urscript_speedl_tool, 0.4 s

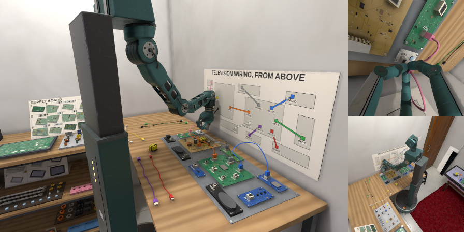R 175 440 1181, -23 83 50, -29 -55 78, 3, tips 0 -5 151, 10 6 151, -12 7 151. Base. Camera 1294, -1 28 96, 100 5 0

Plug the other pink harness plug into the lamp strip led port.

speedl(in_tool([-0.003, 0.002, -0.002, 0.00, 0.00, 0.00]), a=5)
rq_move(223)
set_thumb([0.000, 0.000, 0.000])
set_index([0.000, 0.000, 0.000])
set_middle([0.000, 0.000, 0.000])
set_base([0.000, 0.000, 0.000])
